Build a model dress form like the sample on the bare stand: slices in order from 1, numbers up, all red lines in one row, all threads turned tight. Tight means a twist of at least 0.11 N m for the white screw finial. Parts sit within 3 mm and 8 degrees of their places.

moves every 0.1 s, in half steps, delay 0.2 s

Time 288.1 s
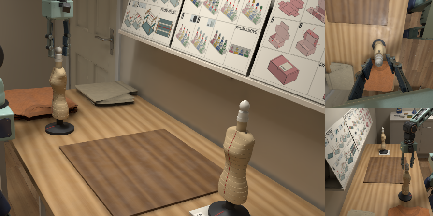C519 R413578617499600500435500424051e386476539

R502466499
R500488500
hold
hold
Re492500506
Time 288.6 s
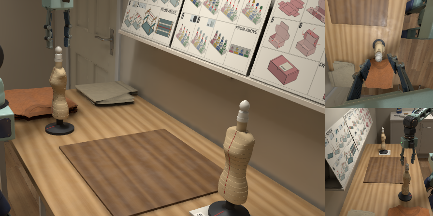C519 R413570616500600500435500424061e384475537

hold
hold
hold
R503494495500500500509
R506464485
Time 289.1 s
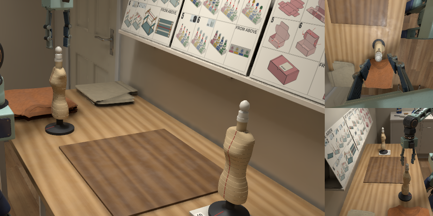C519 R413571616500600500435500424061e383475537

R510436468
R518438446
R523458430e497498436
R526478422
R525488417
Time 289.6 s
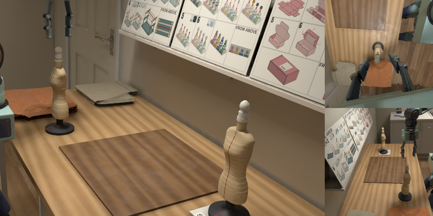C519 R416558606500600501435500424070e381474526

R525494426
R519498441
R513500459
R510500471
R507500484
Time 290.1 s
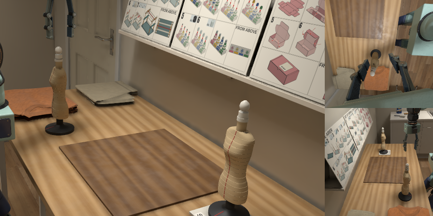C519 R422557588500600501435500424070e379476511

R503500495
R500500497
hold
R500500500
hold
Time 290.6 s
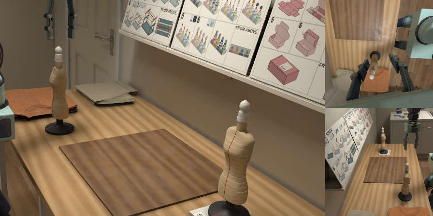C519 R423557585500600500435500424070e379476510

hold
hold
hold
hold
hold
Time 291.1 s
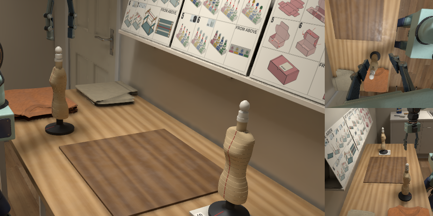C519 R423557586500600500435500424070e379476510

hold
hold
hold
hold
hold
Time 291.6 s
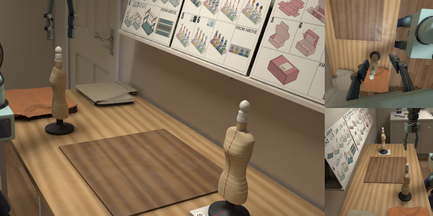C519 R423557586500600500435500424070e379476510

done
